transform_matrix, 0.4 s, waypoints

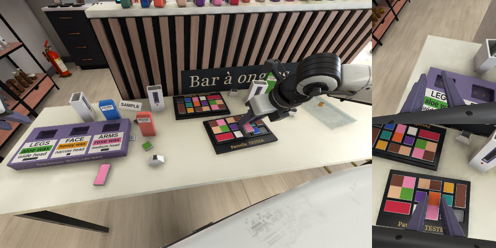R 389 -356 58, 40 -5 -91, -12 -99 0, 28. L 591 352 117, 60 12 -79, 20 -98 0, 35. Base. Camera 144 -28 429, 62 -24 -74, -35 -94 0
right matrix: 0.908 -0.115 0.404 0.389 -0.104 -0.993 -0.049 -0.356 0.407 0.002 -0.914 0.058; gripper: 0.028
left matrix: 0.773 0.197 0.603 0.591 0.154 -0.980 0.123 0.352 0.615 -0.002 -0.788 0.117; gripper: 0.035
base: 0.000 0.000 0.000

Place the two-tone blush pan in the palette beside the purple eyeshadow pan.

right matrix: 0.909 -0.113 0.402 0.388 -0.103 -0.994 -0.048 -0.356 0.405 0.003 -0.914 0.055; gripper: 0.024
